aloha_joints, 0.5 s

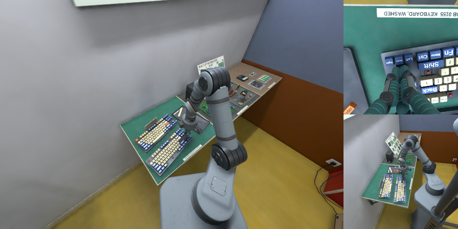R joints 36 -52 34 130 -5 18 -63, 463 -16 43, 0 0 -100, -96 27 0, 2. Torso joints 853. Base. Camera 20 159 790, 66 -9 -74, -13 -99 0
[0.627, -0.900, 0.592, 2.276, -0.090, 0.318, -1.094, 0.02, 0.853, 0.000, 0.000, 0.000]

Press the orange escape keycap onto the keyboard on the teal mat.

[0.583, -0.776, 0.595, 2.033, -0.156, 0.595, -1.357, 0.21, 0.853, 0.000, 0.000, 0.000]
